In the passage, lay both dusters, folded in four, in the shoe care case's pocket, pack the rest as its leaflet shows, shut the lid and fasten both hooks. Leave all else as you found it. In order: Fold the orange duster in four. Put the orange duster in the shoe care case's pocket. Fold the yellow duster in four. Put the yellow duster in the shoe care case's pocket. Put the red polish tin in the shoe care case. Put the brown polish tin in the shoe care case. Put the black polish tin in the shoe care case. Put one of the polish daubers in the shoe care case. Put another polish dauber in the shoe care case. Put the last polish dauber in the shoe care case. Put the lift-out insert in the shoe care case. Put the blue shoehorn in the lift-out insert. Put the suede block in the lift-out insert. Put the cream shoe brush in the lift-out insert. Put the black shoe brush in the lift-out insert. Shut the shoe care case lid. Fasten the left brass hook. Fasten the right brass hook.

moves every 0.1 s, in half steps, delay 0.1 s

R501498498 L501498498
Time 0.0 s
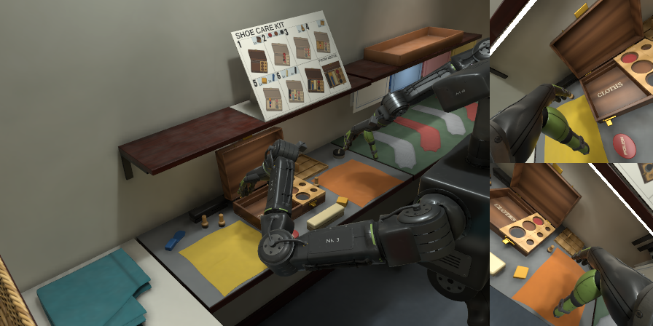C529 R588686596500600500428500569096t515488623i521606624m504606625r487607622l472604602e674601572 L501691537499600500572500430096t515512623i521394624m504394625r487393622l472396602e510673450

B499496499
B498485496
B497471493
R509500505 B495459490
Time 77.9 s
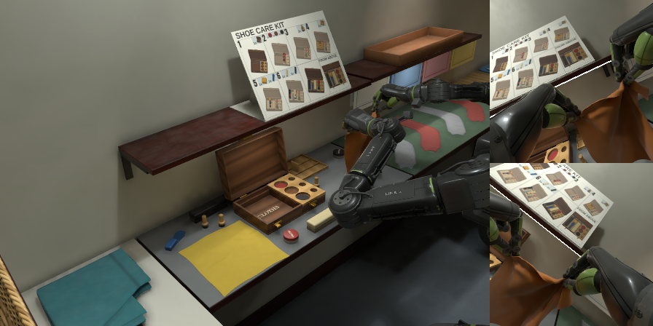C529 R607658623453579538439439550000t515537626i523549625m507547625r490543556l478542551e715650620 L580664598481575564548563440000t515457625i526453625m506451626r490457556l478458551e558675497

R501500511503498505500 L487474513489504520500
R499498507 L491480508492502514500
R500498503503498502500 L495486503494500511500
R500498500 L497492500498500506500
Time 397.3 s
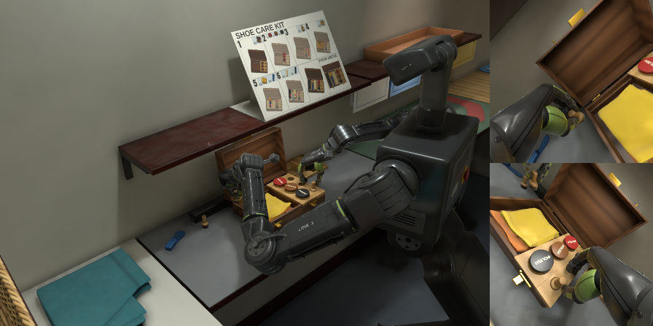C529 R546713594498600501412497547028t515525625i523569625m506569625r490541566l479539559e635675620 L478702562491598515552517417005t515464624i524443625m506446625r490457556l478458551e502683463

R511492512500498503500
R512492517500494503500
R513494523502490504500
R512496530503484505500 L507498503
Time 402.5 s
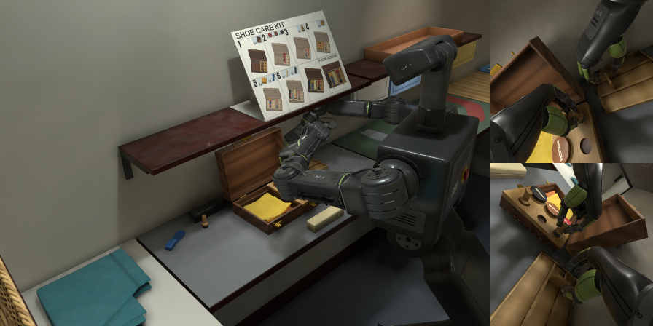C529 R536714640485598509424495435028t515525625i523569625m506569625r490541566l479539559e627662624 L529709608495600504579506439005t515465624i524443625m506446625r490457556l478458551e522666519

L500506497e497490500
L500510497t502488496i498508497e500492503
L502512497t502486496i498509497m500504498e500494503
L504514498t503485495m500505498e502494504
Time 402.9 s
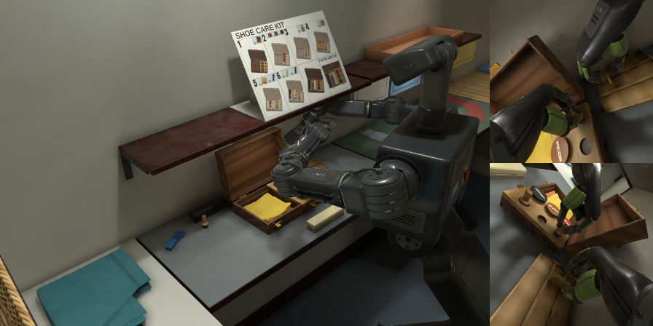C529 R536714640485598509424495435028t515525625i523569625m506569625r490541566l479539559e627663624 L528710607495600504579507439005t515464624i523443625m506446625r490457556l478458551e521664519

Le502496501
Lm500506497
L506510499i498510496
hold
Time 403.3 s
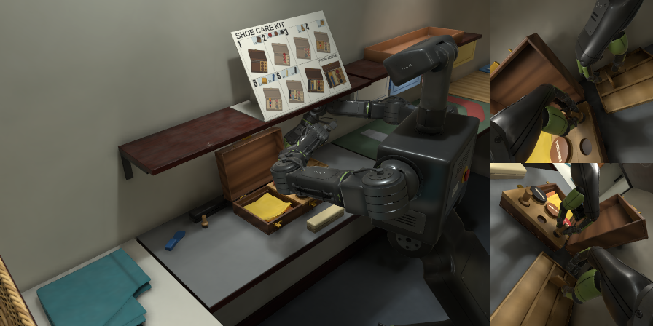C529 R536714640485598509424495435028t515525625i523569625m506569625r490541566l479539559e627663624 L528711607495600504579507439004t514464624i523443625m506446625r490457556l478458551e521662519

hold
L504502498
L504498498
L503496500496502502500
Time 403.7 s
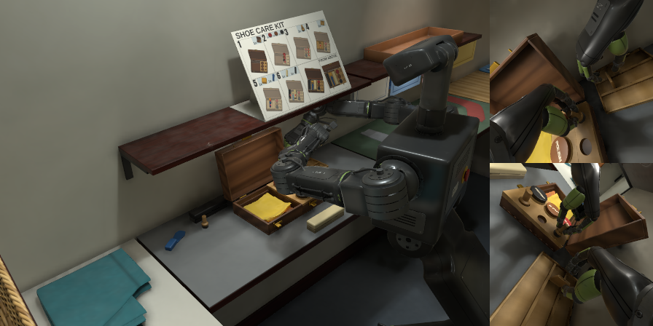C529 R536714640485598509424495435028t515525625i523569625m506569625r490541566l479539559e627663624 L528710607495600504579506439004t514464624i523443625m506446624r490457556l478458551e521662519

L503496500491500505500
L503498500487500507500
L502498501489500507500t502490497i499507498m501503499
L500498500493500505500
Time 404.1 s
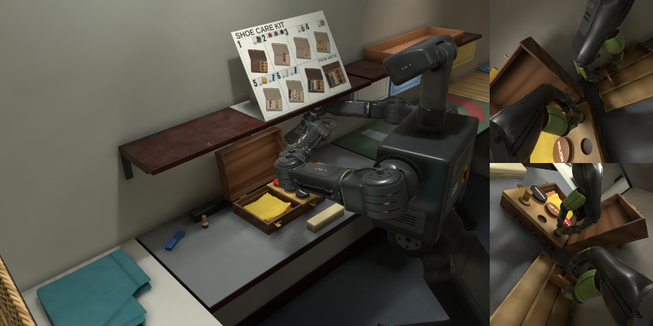C529 R536714640485598509424495435028t515525625i523569625m506569625r490541566l479539559e627663624 L528710608491600497578505438004t515464624i523443625m506446624r490457556l478458551e523660522

Lt502489497i498508497m500503499
Lt502487496i498509496m500504498
R500498497 Lt502485495i497510496m500505498
Lt502486495i498509497
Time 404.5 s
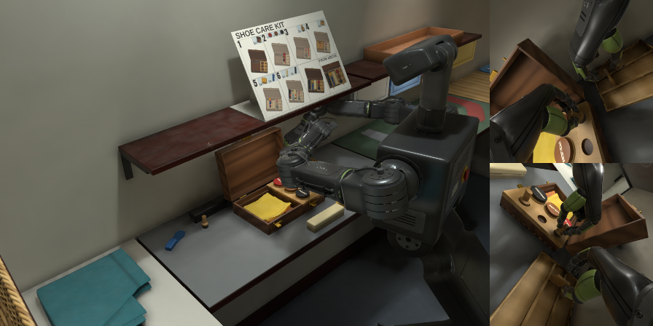C529 R536714640485598509424495435028t515525625i523569625m506569625r490541566l479539559e627663624 L528710608490599495578505438005t515464624i524443625m506446625r490457556l478458551e525660523

L501496496t502485495i498510497
L499494494i498510496
hold
L498496496t502485495
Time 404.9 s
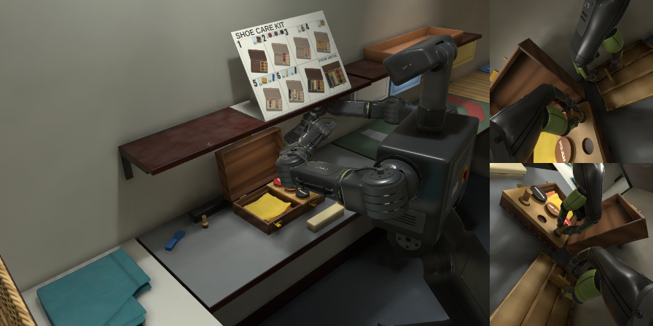C529 R536714640485598509424495435028t515525625i523569625m506569625r490541566l479539559e627663624 L528710608490599495578505438005t516464624i524443625m507446625r490457556l478458551e525659523

L498498496
L500500497
L501502496
L501504496t502488496i498509497m499504498
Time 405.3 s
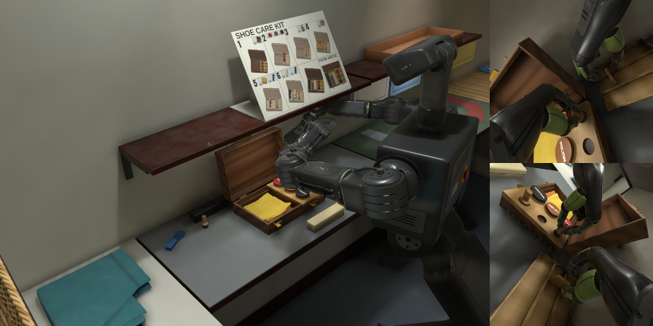C529 R536714640485598509424495435028t515525625i523569625m506569625r490541566l479539559e627663624 L528710607490599495578505438005t516464624i524443625m507446625r490457556l478458551e524660523

L500502497t501490497i498508497m499502499
hold
Lm500503499
hold
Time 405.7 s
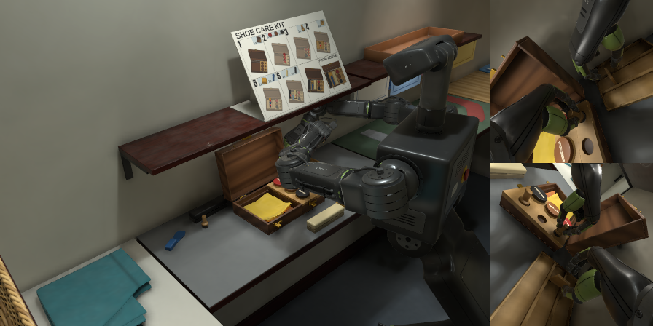C529 R536714640485598509424495435028t515525625i523569625m506569625r490541566l479539559e627663624 L528711607490599495578505438005t516464624i524443625m506446625r490457556l478458551e524660523

hold
L502500497
L502504497
L500506497
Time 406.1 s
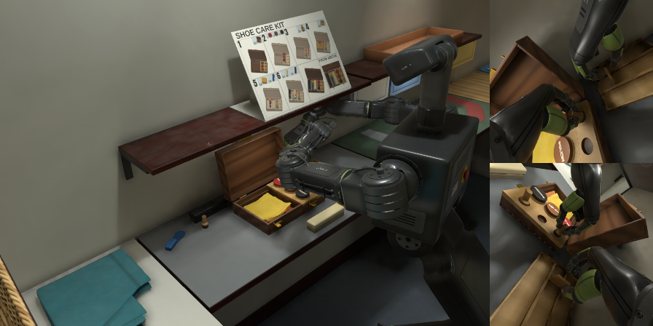C529 R536714640485598509424495435028t515525625i523569625m506569625r490541566l479539559e627663624 L528711607490599495578505438005t516464624i524443625m506446625r490457556l478458551e524660523

L500506497
L500506497
L500504497
hold
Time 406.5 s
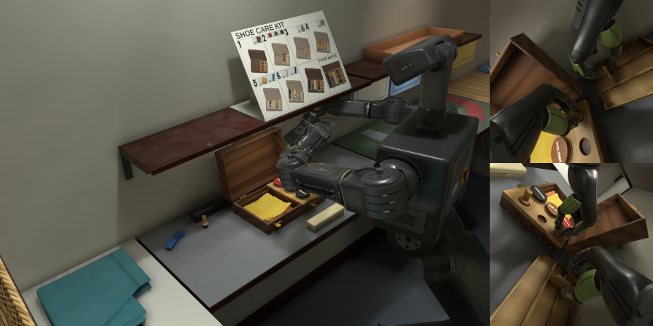C529 R536714640485598509424495435028t515525625i523569625m506569625r490541566l479539559e627663624 L528713608490599495578505438005t516464624i524443625m506446625r490457556l478458551e525661523

Lt501488496i498509497
Lt501486495m500504498
Lt502484495i498510496
hold
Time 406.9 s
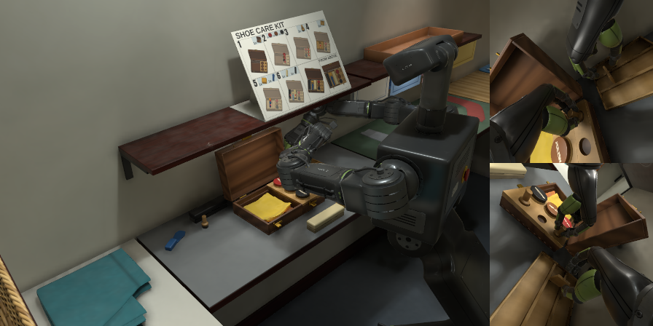C529 R536714640485598509424495435028t515525625i523569625m506569625r490541566l479539559e627663624 L528713608489599495578505438004t516464624i524443625m506446625r490457556l478458551e525661523

L501500496
L500498497
L500498497
L501500498
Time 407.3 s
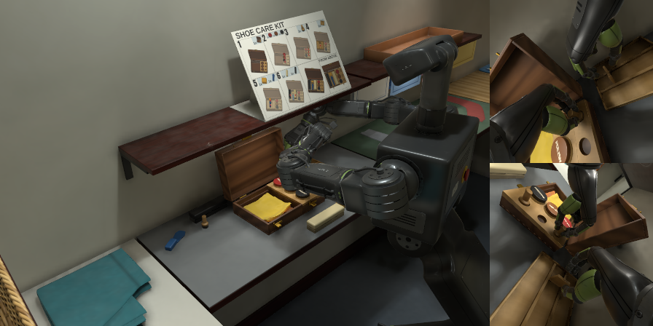C529 R536714640485598509424495435028t515525625i523569625m506569625r490541566l479539559e627663624 L528713608490599495578505438004t516464624i524443625m506446625r490457556l478458551e525661523

Lt501490497i498508497m500502499
L501502498t501489496
Lt501487496i498509497m500503499
Lt501485495i498510496m500504498
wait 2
L501500496t501492497i499505498m500502499
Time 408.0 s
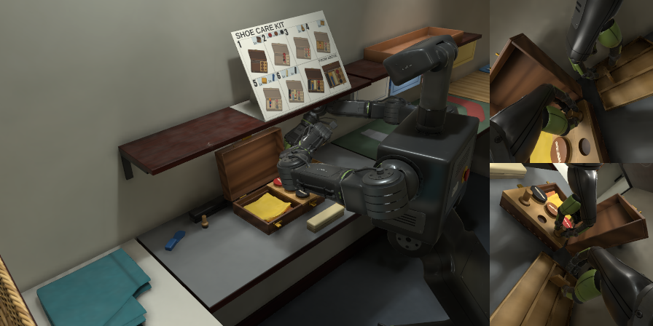C529 R536714640485598509424495435028t515525625i523569625m506569625r490541566l479539559e627663624 L528713608489599495578505438004t515464624i524443625m506446625r490457556l478458551e525661523

L501498496t501500500i500499500m500500501
Lt500502500i500498500m500498500
Lt500504500i500496500m500496500
Lt499510500i500490500m500487500r500501502l500501501
Li500490500m500487500r500502504l501503503
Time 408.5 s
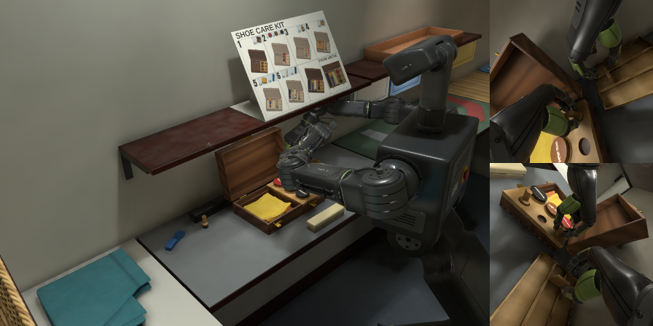C529 R536714640485598509424495435028t515525625i523569625m506569625r490541566l479539559e627663624 L528713608490599495578505438011t515467624i524439625m506443625r490457556l478458551e525661523

Lt500505500i500495500m500491500r500501503l500501504
Lm500497500r500501506l501501503
Ll501501505
Lr500501505
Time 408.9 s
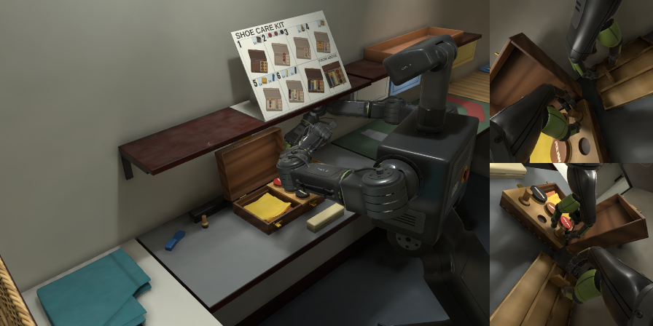C529 R536714640485598509424495435028t515525625i523569625m506569625r490541566l479539559e627663624 L528713608490599495578505438027t515474624i524432625m506432625r490459562l478460555e525661523

Lr500500502l500500504
Lr500500502l500500502
Lt500501500i500499500m500499500
L501494498
L501490498503500500500
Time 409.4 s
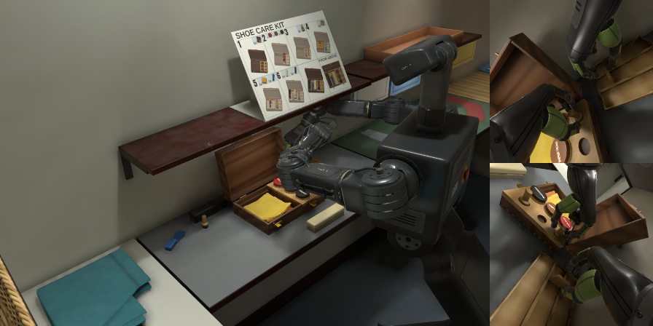C529 R536714640485598509424495435028t515525625i523569625m506569625r490541566l479539559e627663624 L528713608490599495578505438028t515474624i524432625m506432625r490460566l478461560e525661523

L501484496t500501500
L499480494503500500500
L499478494503500500500
L499478492506500499500
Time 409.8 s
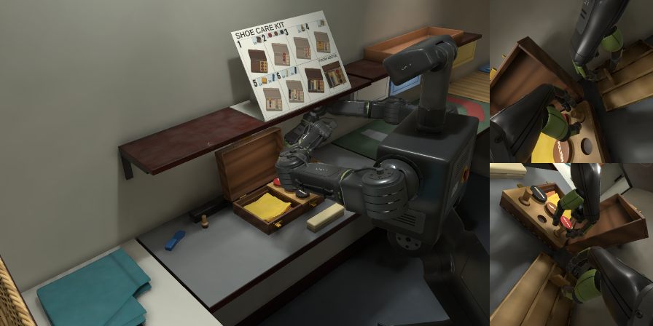C529 R536714640485598509424495435028t515525625i523569625m506569625r490541566l479539559e627663624 L528710608490599496578506438029t515476624i524431625m506431625r490460566l479461560e524660522

L491480485506502499500
L480484474506504499500e466494473
L469488462507508501500e453494460
L459490455507510501500
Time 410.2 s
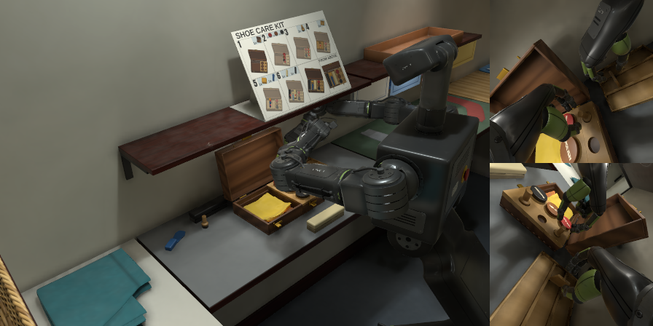C529 R536714640485598509424495435028t515525625i523569625m506569625r490541566l479539559e627663624 L526706605490599500577508437030t515476624i524431625m506431625r490460566l479461560e519659518

L455492451508510499500
L454494448508510499500
L450496447507510501500
L447498448504510501500e458498431
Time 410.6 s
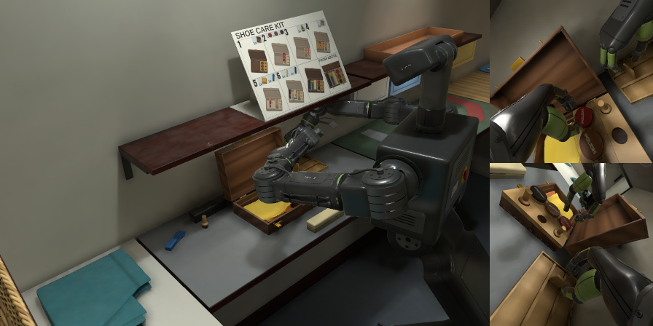C529 R536714640485598509424495435028t515525625i523569625m506569625r490541566l479539559e627663624 L516705595490599508572512432030t515476624i524431625m506431625r490460566l479461560e507660505

L443500444502508501500e462494432
L437500442502506501500e466498427
L434502442502504501500e470498425
L434502442502504501500e476498427
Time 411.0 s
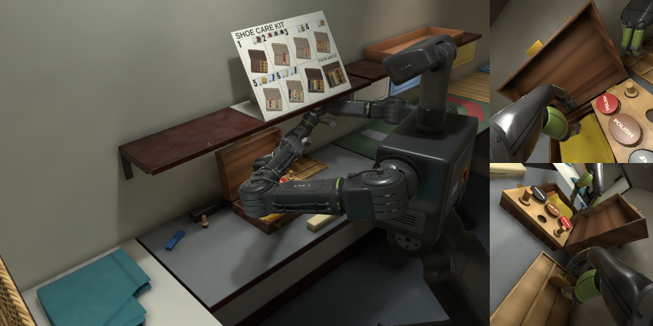C529 R536714640485598509424495435028t515525625i523569625m506569625r490541566l479539559e627663624 L503705583490599511568515428030t515476624i524431625m506431625r490460566l479461560e498660488

L434502442502506501500e479492424
L434502442502506501500
L433502443502504501500
L434504448502504501500
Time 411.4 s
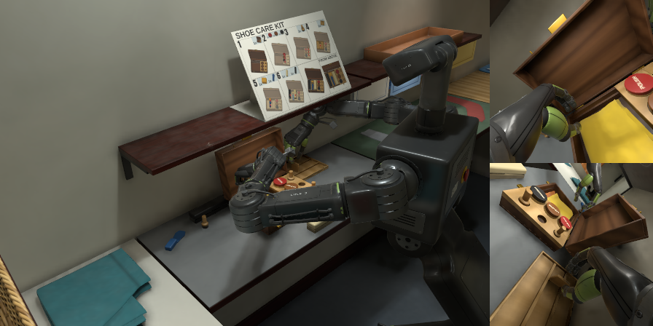C529 R536714640485598509424495435028t515525625i523569625m506569625r490541566l479539559e627663624 L489706571489599512565516426030t515476624i524431625m506431625r490460566l479461560e493658472

L433508456
L432510463498500499500
L433510469e497488478
L432510473498500499500
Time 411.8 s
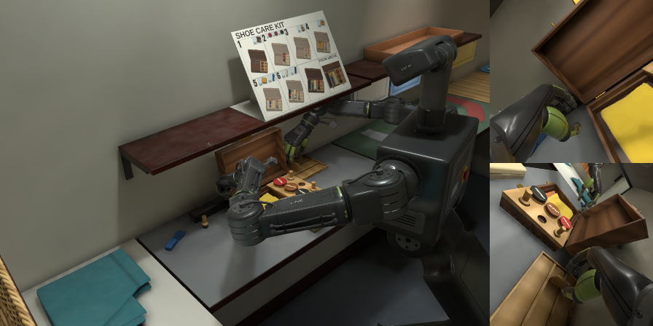C529 R536714640485598509424495435028t515525625i523569625m506569625r490541566l479539559e627663624 L474708562489599512563516424030t515476624i524431625m506431625r490460566l479461560e492658461

L433510475498500499500
L438512476497500498500
L447512480497500498500
L457510486495500496500
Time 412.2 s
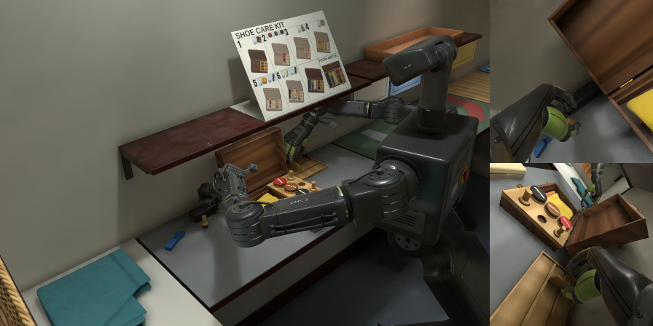C529 R536714640485598509424495435028t515525625i523569625m506569625r490541566l479539559e627663624 L459711556491599511564514424030t515476624i524431625m506431625r490460566l479461560e492656458

L469508491495500496500
L478506493495500496500
L487506494495500496500
L493502497497500498500
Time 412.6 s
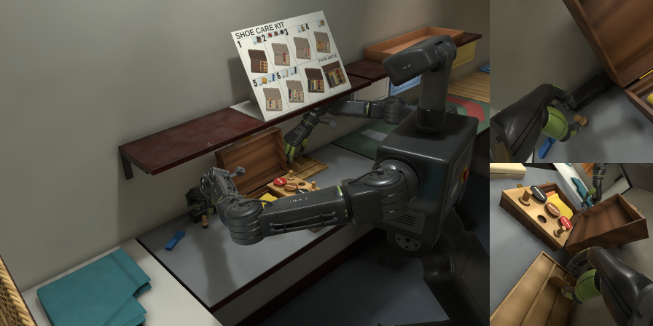C529 R536714640486598509424495435028t515525625i523569625m506569625r490541566l479539559e627663624 L451713554494600507564509424030t515476624i524431625m506431625r490460566l479461560e492656460

L497500498
hold
hold
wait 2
L502500497498500499500
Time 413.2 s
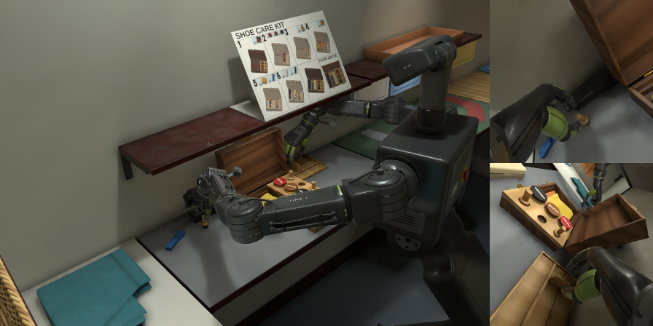C529 R536714640486598509424495435028t515525625i523569625m506569625r490541566l479539559e627663624 L450714554495600506564507423030t515476624i524431625m506431625r490460566l479461560e492656461

L504504498497500498500
L504508501497500498500
L506510499495500496500
L504512498495500496500
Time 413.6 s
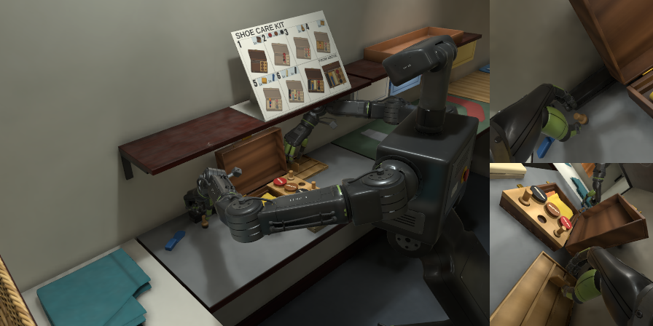C529 R536714640486598509424495435028t515525625i523569625m506569625r490541566l479539559e627663624 L450716554497600503564504423030t515476624i524431625m506431625r490460566l479461560e492656462

L503512500497500498500
L503512500497500498500
L501508498
L501506498
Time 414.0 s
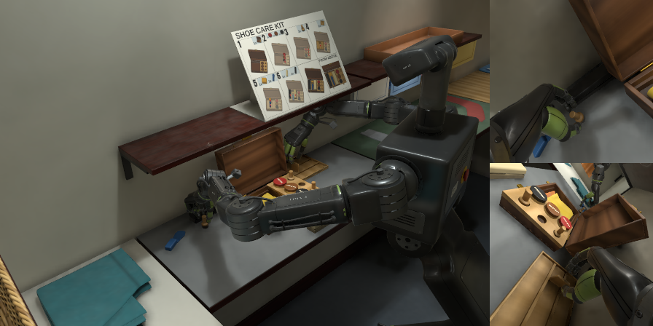C529 R536714640486598509424495435028t515525625i523569625m506569625r490541566l479539559e627663624 L451719554500600500564501423030t515476624i524431625m506431625r490460566l479461560e492657464

hold
L501500498
hold
Lm501499501
hold
Lt500495500i500504500m500504501
L501500498m500505500
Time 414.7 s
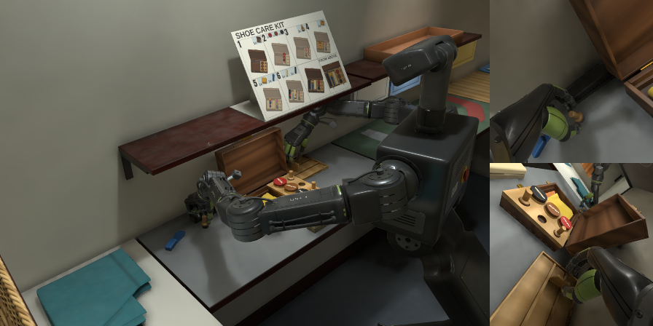C529 R536714640485598509424495435028t515525625i523569625m506569625r490541566l479539559e627663624 L451719554499600501564501423029t515476624i524431625m507431625r490460566l479461560e492658465

L501500498498500499500i500504500m500506500
Lt500496500i500504500m500506500
Lt500496500i500504500m500505500
Lt500496500i500504500m500505500
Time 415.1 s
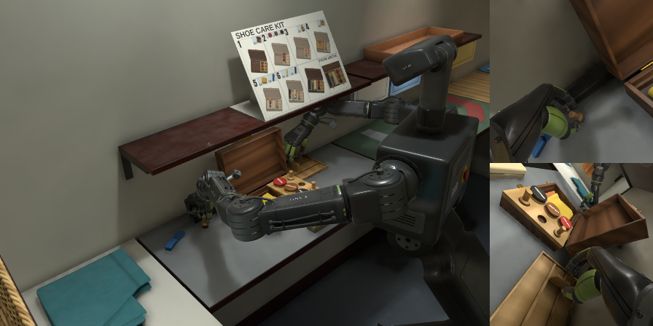C529 R536714640485598509424495435028t515525625i523569625m506569625r490541566l479539559e627663624 L451719554500600500564500423018t515470624i524436625m507438625r490460566l479461560e492658465

L501500498t500496500i500504500m500505500
Lt500496500i500504500m500505500
Lt500496500i500505500m500505500
Lt500499500i499501500m500501500
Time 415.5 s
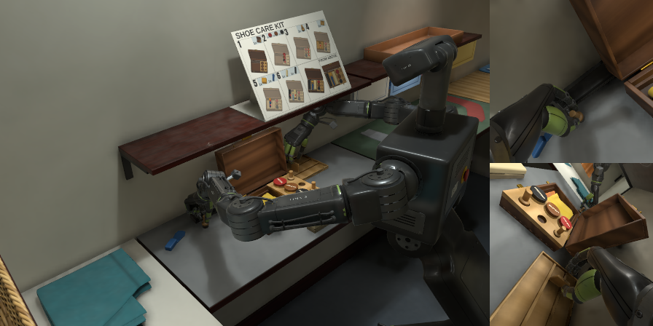C529 R536714640485598509424495435028t515525625i523569625m506569625r490541566l479539559e627663624 L451720554500600500564500423009t515466625i524441625m507444626r490460566l479461560e492658465

Lt500493498i499502499m499503498r500500499l500500499
Lt501487496i499504498m499505497r500500497l501500498
Lt502483494i499507497m499507496l501499497
Lt502485495m500506497r500500497
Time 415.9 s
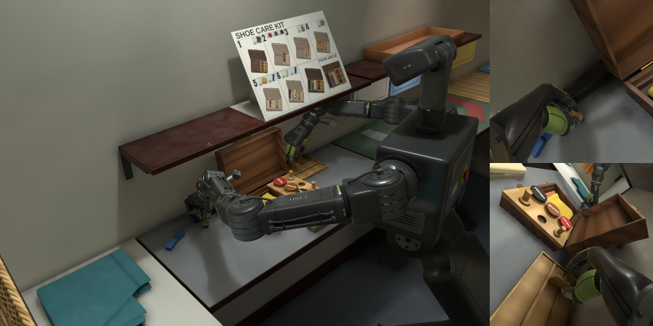C529 R536714640486598509424495435028t515525625i523569625m506569625r490541566l479539559e627663624 L451720554500600500564500423006t515464624i524441625m506446625r490460565l479461559e492658465

Lt501486495i498510497m500506498r500500497l501499497
Lt500492497i498509497m500501500r500500497
Lr500500497l500500498
Lr500499497l500500498
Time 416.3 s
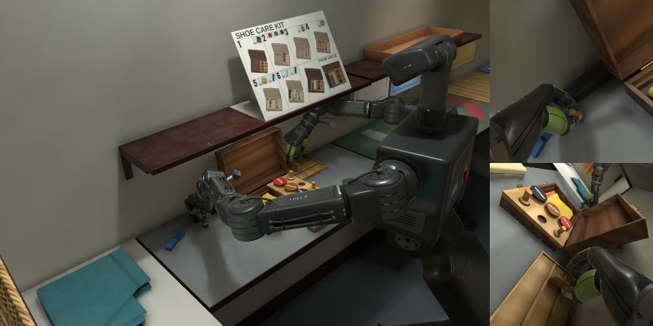C529 R536714640485598509424495435028t515525625i523569625m506569625r490541566l479539559e627663624 L451720554500600500564500423002t515462624i525440626m506449624r490460561l479460555e492658465

L501494498l500500498
L502490497m501500500r500499497l500499498
L502486497
L505482497503500502500
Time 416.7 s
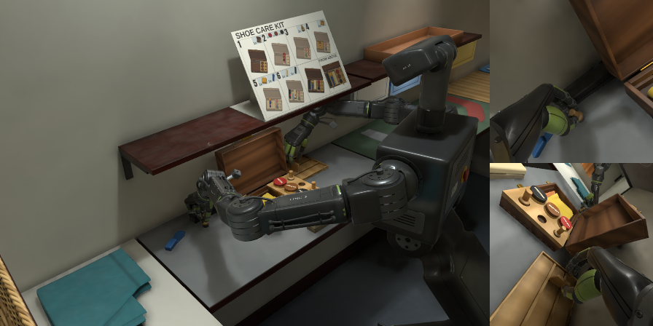C529 R536714640486598509424495435028t515525625i523569625m506569625r490541566l479539559e627663624 L451719554500600500564500423003t515463624i525441625m506449624r490459558l479460553e492657465

L511476496505500504500i497509497r500499499l500499499
L519472492508502506500e497488475
L529468492511504509500e499488463
L538468494511506509500t501490497i498510497r499499499
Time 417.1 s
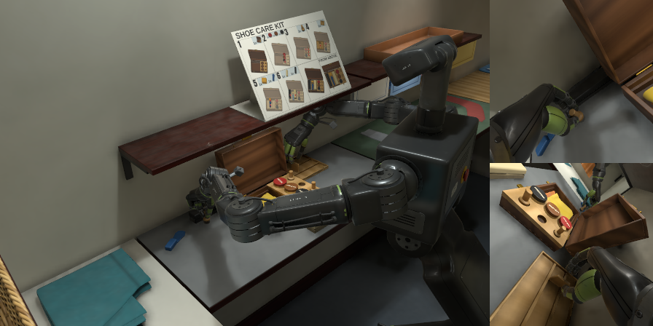C529 R536714640486599509424495435028t515525625i523569625m506569625r490541566l479539559e627663624 L453715554497600503563505423003t515463624i524441626m506449624r490458556l478458551e491655461

L548470500511508506500
L558472508507508503500
L566476514503510502500
L570476518500512500500
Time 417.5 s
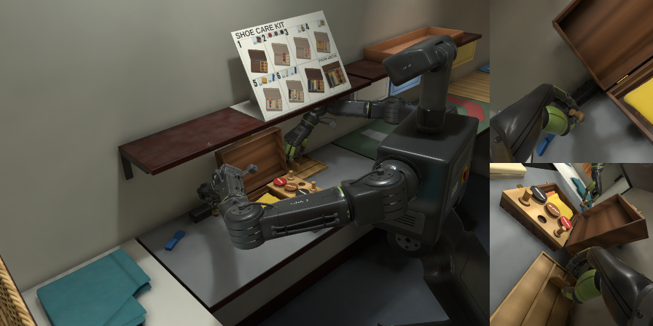C529 R536714640486598509424495435028t515525625i523569625m506569625r490541566l479539559e627663624 L463708554492599511559514420003t515463624i525441626m506449624r490457556l478458551e491655454

L572476519500512500500t501489497i497511496
L572478522500512500500t501488496m500501500e498492519
L571482526500512500500i497512496e497490526
L572486532498510499500
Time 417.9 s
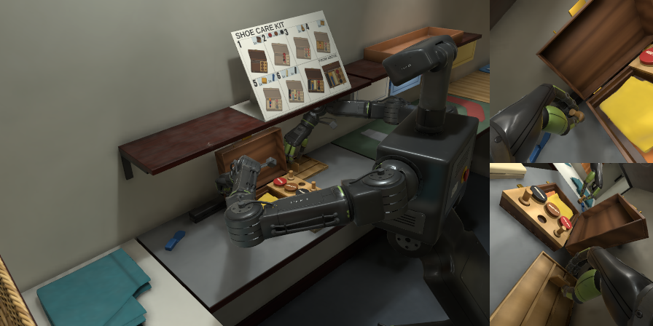C529 R536714640486599509424495435028t515525625i523569625m506569625r490541566l479539559e627663624 L479704559492599512551514415003t515462624i524440626m506448624r490457556l478458551e491654456

L571492536498510499500t502488495i497512495
L570494541498510499500t502487495i497513495
L570496541498510499500
L572496542498512499500
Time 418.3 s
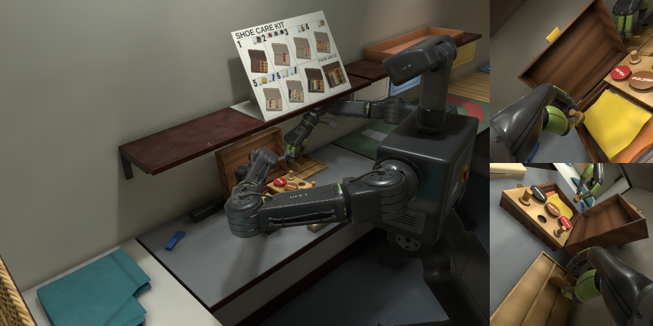C529 R536714640486598509424495435028t515525625i523569625m506569625r490541566l479539559e627663624 L494702567494599512545513412003t515463624i524441626m506449624r490457556l478458551e491654465

L570496543498512499500e508498557
L570496543498510499500e511500560
L569496542500510500500e514500560
L567496541500510500500
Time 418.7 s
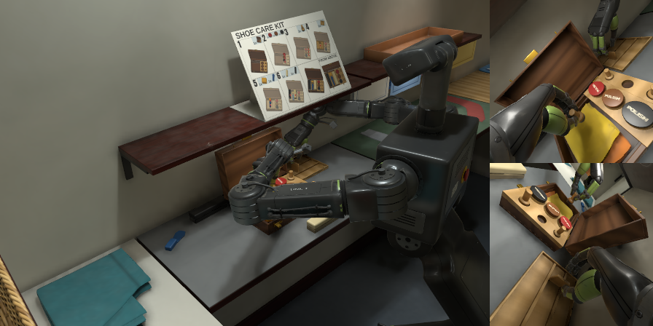C529 R536714640485598509424495435028t515525625i523569625m506569625r490541566l479539559e627663624 L510701577496599511537511408003t515462624i524441626m506449624r490457556l478458551e493654478

L564496538498510499500
L558498536498508496500
L549500532499506494500
L542502528499506494500
